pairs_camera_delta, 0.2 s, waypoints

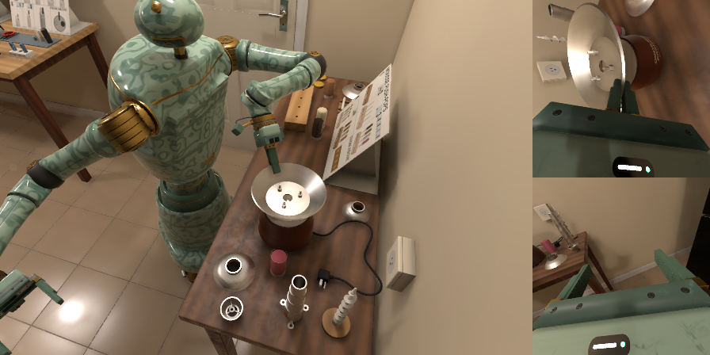R -508 317 638, 84 50 -22, -53 65 -54, 110. L 27 -23 841, 25 96 9, -27 -2 96, 4. Base. Camera 792, 0 -67 -74

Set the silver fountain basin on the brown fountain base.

R: position x=+0 y=+0 z=+0 | L: position x=+1 y=+1 z=+0 rotation rx=+0.6 ry=+0.4 rz=-0.4 grip=-4 | base forward=+0 left=+0 turn_left=+0.0
